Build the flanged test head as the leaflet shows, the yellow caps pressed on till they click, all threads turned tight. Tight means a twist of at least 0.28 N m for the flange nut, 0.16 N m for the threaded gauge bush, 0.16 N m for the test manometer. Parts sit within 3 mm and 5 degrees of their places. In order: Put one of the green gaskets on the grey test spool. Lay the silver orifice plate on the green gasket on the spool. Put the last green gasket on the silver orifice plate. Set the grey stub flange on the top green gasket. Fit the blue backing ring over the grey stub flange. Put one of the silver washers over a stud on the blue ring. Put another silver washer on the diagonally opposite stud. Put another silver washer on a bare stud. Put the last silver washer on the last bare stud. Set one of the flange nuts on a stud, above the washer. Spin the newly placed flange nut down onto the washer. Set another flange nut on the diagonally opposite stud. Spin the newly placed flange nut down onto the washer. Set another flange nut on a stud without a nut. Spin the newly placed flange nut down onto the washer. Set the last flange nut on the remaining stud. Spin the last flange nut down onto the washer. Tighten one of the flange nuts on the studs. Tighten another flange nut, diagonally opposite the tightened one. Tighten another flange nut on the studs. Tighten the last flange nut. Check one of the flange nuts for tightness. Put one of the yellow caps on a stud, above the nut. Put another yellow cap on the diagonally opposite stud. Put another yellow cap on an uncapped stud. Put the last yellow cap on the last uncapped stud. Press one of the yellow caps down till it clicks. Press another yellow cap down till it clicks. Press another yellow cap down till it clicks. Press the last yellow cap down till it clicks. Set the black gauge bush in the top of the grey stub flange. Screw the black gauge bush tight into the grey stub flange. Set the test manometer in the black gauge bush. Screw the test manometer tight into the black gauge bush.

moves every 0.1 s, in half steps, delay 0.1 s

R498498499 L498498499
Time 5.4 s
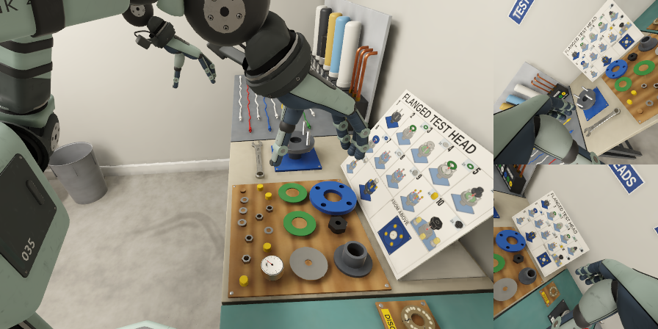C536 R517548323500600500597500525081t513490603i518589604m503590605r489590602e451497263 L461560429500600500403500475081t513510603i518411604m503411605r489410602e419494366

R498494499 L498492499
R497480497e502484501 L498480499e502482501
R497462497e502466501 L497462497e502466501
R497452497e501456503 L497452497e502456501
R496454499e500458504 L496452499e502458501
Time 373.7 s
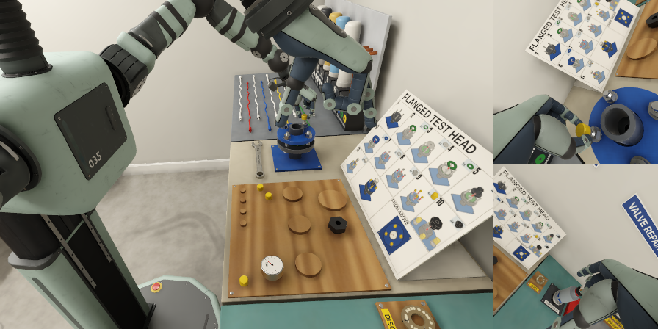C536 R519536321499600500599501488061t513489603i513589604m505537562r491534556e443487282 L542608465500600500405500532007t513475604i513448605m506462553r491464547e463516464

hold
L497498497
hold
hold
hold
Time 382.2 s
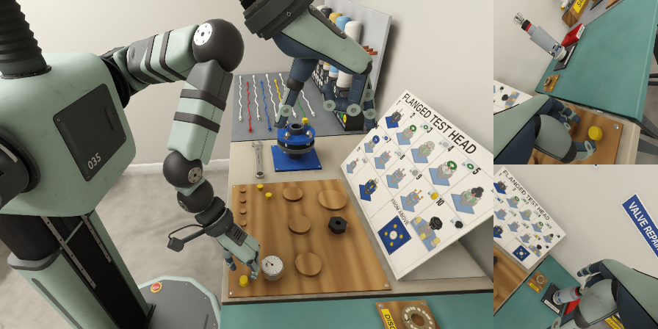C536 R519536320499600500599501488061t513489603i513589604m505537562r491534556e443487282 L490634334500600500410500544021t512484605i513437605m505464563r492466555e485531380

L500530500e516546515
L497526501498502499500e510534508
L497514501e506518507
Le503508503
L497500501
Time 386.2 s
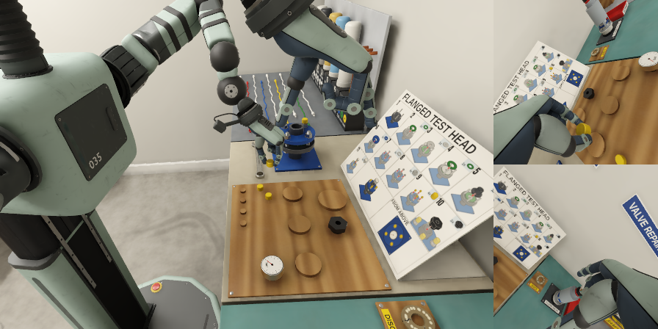C536 R519536321499600500599501488061t513489603i513589604m505537562r491534556e443487282 L510602399500600500407500537007t513474605i513447606m505462553r491464547e465520465

L533488601500496500500
L533492601
L533496601503496499500
L533498601
L531502601503496499500
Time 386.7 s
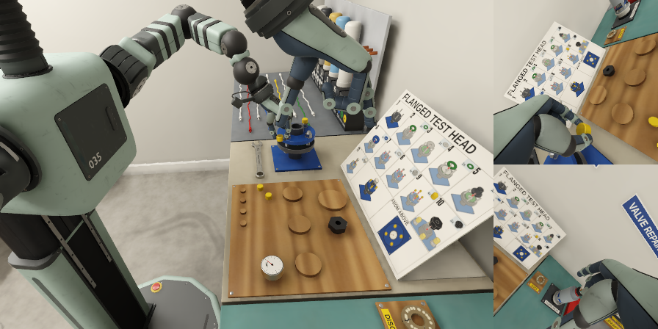C536 R519536321499600500599501488061t513489603i513589604m505537562r491534556e443487282 L519601427500600500406500535007t514474605i513447606m505462553r491463546e447534480

L529512595
L527518584500498500500
L519524561500498500500
L510526534
L503516514
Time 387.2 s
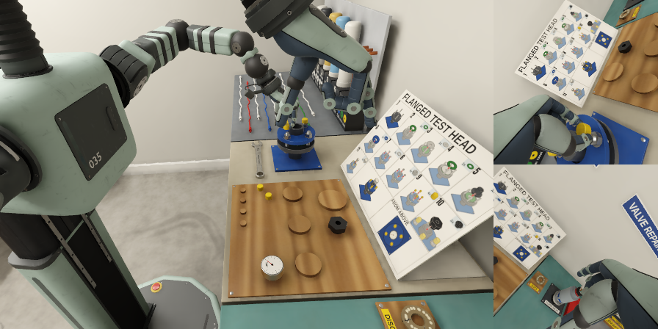C536 R519536321499600500599501488061t513489603i513589604m505537562r491534556e443487282 L525606446500600500406500533007t514474605i513447606m505462553r491463546e442541483

hold
hold
hold
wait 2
L497498497
L496498494
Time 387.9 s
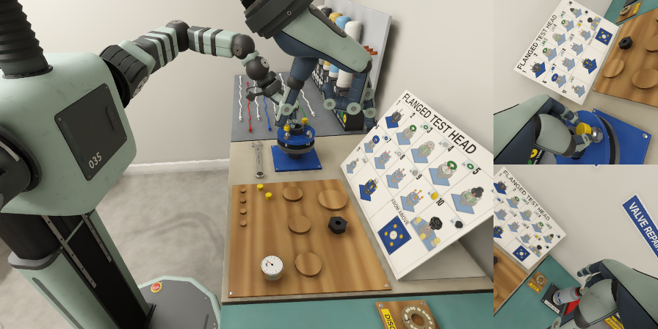C536 R519536321499600500599501488061t513489603i513589604m505537562r491534556e443487282 L525607447500600500405500533007t514474605i513447606m505462553r491463546e442542483

hold
hold
hold
L498500499
L498504499
L497506501
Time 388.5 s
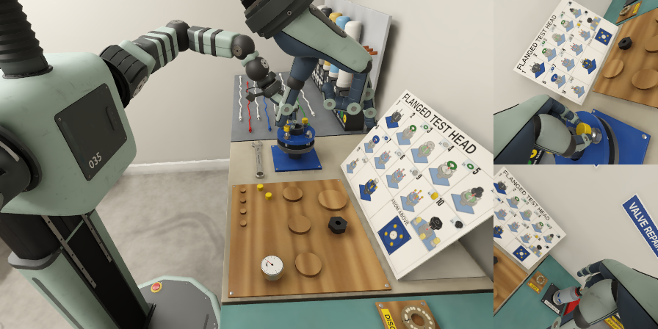C536 R519536321499600500599501488061t513489603i513589604m505537562r491534556e443487282 L525608446500600500406500533007t514474605i513447606m505462553r491463546e442542483

L497506501
hold
L498500499
L501500498
hold
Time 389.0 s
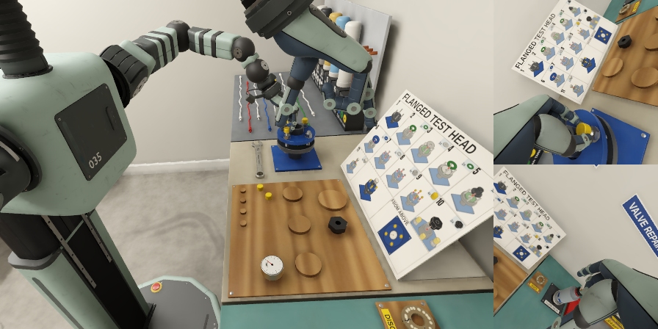C536 R519536321499600500599501488061t513489603i513589604m505537562r491534556e443487282 L525609447500600500406500533007t514474605i513447606m505462553r491463546e442542483

L500500500
hold
L498500499
hold
L498500499
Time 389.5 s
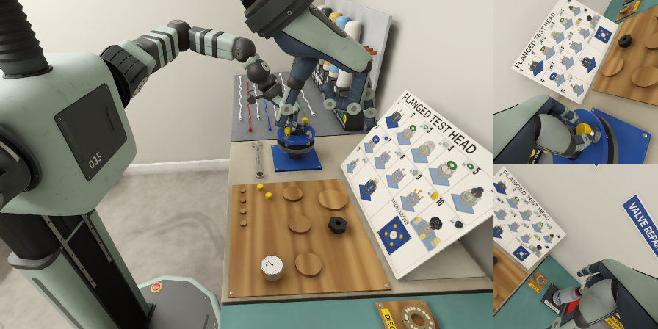C536 R519536321499600500599501488061t513489603i513589604m505537562r491534556e443487282 L525610447500600500405500533007t514474605i513447606m505462553r491463546e442541483

L498500499
L497502497
L497502497
L496502499
hold
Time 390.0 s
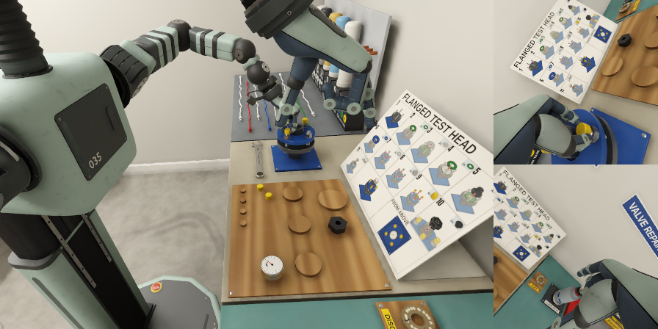C536 R519536321499600500599501488061t513489603i513589604m505537562r491534556e443487282 L525611447500600500406500533007t514474605i513447606m505462553r491463546e443541483

L498500499
hold
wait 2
Lt501492498i501508498
Lt500499500i500501500
Lt500501500i500499500
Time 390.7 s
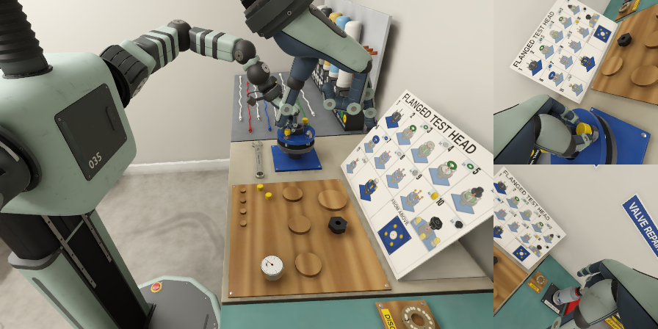C536 R519536321499600500599501488061t513489603i513589604m505537562r491534556e443487282 L525611447500600500405500533007t514474605i513447606m505462553r491463546e443541483

hold
Lt500501500i500499500
hold
Lt500505500i500495500
Lt500505499m500501504r500501504
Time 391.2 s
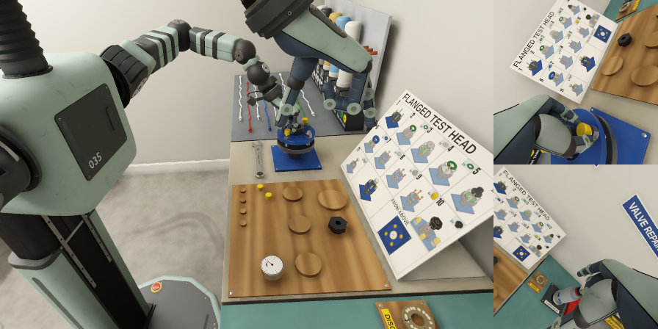C536 R519536321499600500599501488061t513489603i513589604m505537562r491534556e443487282 L525611447500600500405500533010t514477605i513445606m505462553r491463546e443541483

Lt499503499i499497499m500500505r501503505
Lm500500506r500501505
Lm500500505r500501505
Lm500501504r500500504
Lm500501503
